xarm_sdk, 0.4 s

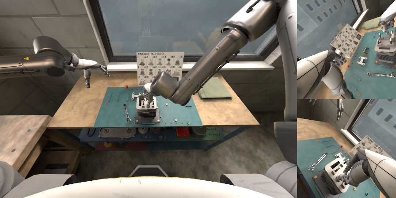R 492 1 224, -1 1 -100, 94 35 -1, 0, tips 16 38 135, 18 61 135, 7 47 71, -11 44 63. L 580 286 297, 0 0 -100, -81 58 0, 104, tips 8 13 132, 25 -115 134, 7 -115 134, -11 -116 130. Base. Head 0 50. Camera 133 0 669, 64 0 -77, 0 -100 0
right.set_servo_cartesian([492.2, 0.6, 224.3, -179.4, -0.9, 110.4])
right.set_gripper_position(0)
right.move_thumb(16.5, 38.4, 134.8)
right.move_index(17.9, 60.7, 135.2)
right.move_middle(6.9, 47.3, 71.4)
right.move_ring(-10.6, 44.3, 62.9)
left.set_servo_cartesian([580.2, 285.6, 297.4, 179.8, -0.2, -125.6])
left.set_gripper_position(850)
left.move_thumb(8.4, 12.8, 131.9)
left.move_index(24.7, -114.8, 133.8)
left.move_middle(6.8, -115.2, 133.9)
left.move_ring(-10.9, -115.9, 129.7)
base.move(0.0, 0.0, 0.0)
head.move(-0.1, 50.0)

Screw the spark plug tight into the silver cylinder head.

right.set_servo_cartesian([491.5, 2.5, 224.9, -180.0, 0.2, 99.2])
right.move_thumb(16.5, 38.1, 134.2)
right.move_index(17.0, 60.6, 135.2)
right.move_middle(6.9, 47.9, 71.1)
right.move_ring(-10.6, 44.4, 62.7)
left.set_servo_cartesian([579.9, 287.7, 296.9, 179.9, -0.2, -125.6])
left.move_thumb(8.3, 12.5, 132.1)
left.move_index(24.7, -114.7, 133.7)
left.move_middle(6.8, -115.3, 133.9)
left.move_ring(-10.9, -116.0, 129.6)
base.move(0.0, 0.1, 0.0)
